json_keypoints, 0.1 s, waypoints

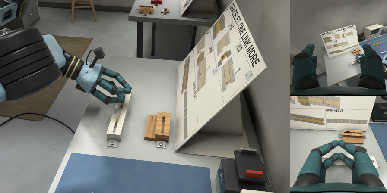R 484 78 72, 86 -14 -50, -16 -99 0, 0, tips 19 -7 131, 19 6 131, -19 6 131, -19 -6 130. L 386 309 393, 84 -46 -30, -51 -85 -15, 112, tips 19 66 131, 19 -66 131, -19 -66 131, -19 66 131. Base. Camera 461 -543 527, 11 79 -60, 99 -11 3
{"right": {"points": [381.1, 94.4, 132.0, 485.4, 88.0, 72.2, 482.3, 68.2, 72.2], "thumb": [18.6, -6.9, 130.6], "index": [18.6, 5.6, 130.9], "middle": [-18.6, 6.3, 130.7], "ring": [-18.6, -6.2, 130.2]}, "left": {"points": [285.2, 363.8, 428.4, 352.3, 253.4, 383.3, 419.6, 364.9, 402.6], "thumb": [18.6, 66.1, 131.0], "index": [18.6, -66.2, 131.0], "middle": [-18.6, -66.2, 131.0], "ring": [-18.6, 66.2, 131.0]}, "base": [0.0, 0.0, 0.000]}

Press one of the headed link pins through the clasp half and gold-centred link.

{"right": {"points": [381.6, 93.2, 123.1, 485.4, 88.4, 62.3, 482.6, 68.6, 62.2], "thumb": [18.6, -3.8, 129.7], "index": [18.6, -1.0, 128.9], "middle": [-18.6, 1.8, 128.3], "ring": [-18.6, -3.3, 129.3]}, "left": {"points": [285.6, 364.0, 428.2, 352.8, 253.6, 383.0, 420.1, 365.1, 402.5]}, "base": [0.6, 0.0, 0.000]}
